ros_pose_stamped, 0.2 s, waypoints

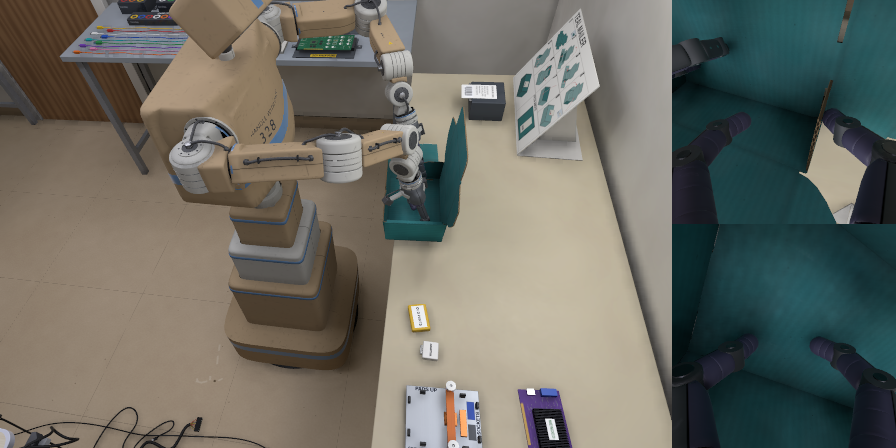R 484 -51 818, 17 10 -98, -50 87 0, 44, tips 0 -30 145, 0 30 145. L 487 77 871, 35 -33 -88, -9 92 -38, 61, tips 0 41 146, 0 -37 147. Base. Camera 471 -892 1822, -17 61 -78, 98 16 -9
right_pose: {position: {x: 0.4838, y: -0.0511, z: 0.8178}, orientation: {x: -0.255, y: 0.962, z: 0.025, w: 0.097}}
right_gripper: {position: 0.0439}
right_thumb: {thumb_x: 0.0000, thumb_y: -0.0304, thumb_z: 0.1449}
right_index: {index_x: 0.0000, index_y: 0.0300, index_z: 0.1451}
left_pose: {position: {x: 0.4872, y: 0.0773, z: 0.8712}, orientation: {x: -0.076, y: 0.966, z: -0.184, w: 0.164}}
left_gripper: {position: 0.0615}
left_thumb: {thumb_x: 0.0000, thumb_y: 0.0414, thumb_z: 0.1460}
left_index: {index_x: 0.0000, index_y: -0.0366, index_z: 0.1465}
base: {forward: 0.0000, left: 0.0000, turn_left: 0.000}

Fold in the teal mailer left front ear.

right_pose: {position: {x: 0.4825, y: -0.0520, z: 0.8036}, orientation: {x: -0.254, y: 0.962, z: 0.027, w: 0.093}}
right_gripper: {position: 0.0288}
right_thumb: {thumb_x: 0.0000, thumb_y: -0.0260, thumb_z: 0.1450}
right_index: {index_x: 0.0000, index_y: 0.0225, index_z: 0.1451}
left_pose: {position: {x: 0.4993, y: 0.0495, z: 0.8738}, orientation: {x: -0.091, y: 0.954, z: -0.236, w: 0.158}}
left_gripper: {position: 0.0616}
left_thumb: {thumb_x: 0.0000, thumb_y: 0.0406, thumb_z: 0.1460}
left_index: {index_x: 0.0000, index_y: -0.0371, index_z: 0.1466}
base: {forward: 0.0001, left: 0.0000, turn_left: 0.000}
